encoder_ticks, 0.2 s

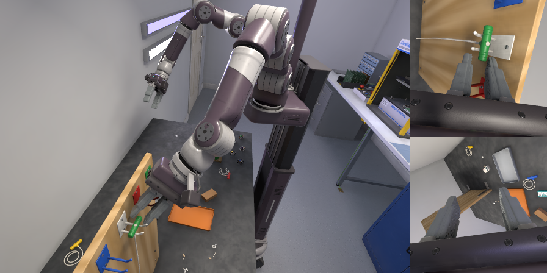R joints -9 48 13 91 91 41 136, 544 39 395, 25 71 -66, -34 -58 -75, 60. L joints 62 46 6 84 74 25 143, 424 670 453, 61 28 -74, 79 -13 60, 22. Torso joints 989. Base. Camera 323 959 860, -4 -82 -57, -100 -1 8
1945,2589,2201,3082,3080,2519,3592,60,2748,2575,2115,3006,2887,2330,3670,22,989,0,0,2048

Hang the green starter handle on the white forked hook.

1945,2589,2202,3083,3081,2519,3592,60,2758,2550,2113,3028,2876,2338,3674,22,989,0,0,2048
